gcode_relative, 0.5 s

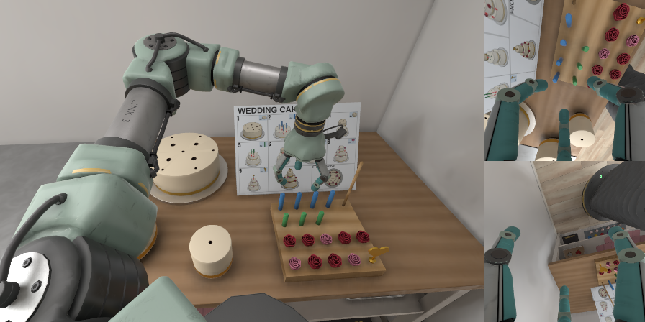R 386 -352 358, 0 0 -100, 0 100 0, 142, tips 0 -82 147, 71 41 147, -71 41 147. L 497 234 200, 7 4 -100, -1 -100 -4, 67, tips 0 49 147, 33 -19 147, -33 -19 147. Base. Head 42 40. Camera 89 57 606, 57 51 -64, 67 -74 0

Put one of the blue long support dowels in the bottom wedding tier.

T1 G91 G1 X0.0 Y0.3 Z0.1
T2 G91 G1 X3.5 Y18.5 Z-36.4 A0.0 B-0.8 C0.0 S34.5
T2 M100 (thumb) 0.0 -21.4 0.1
T2 M100 (index) -6.6 4.2 0.2
T2 M100 (middle) 6.6 4.2 0.2
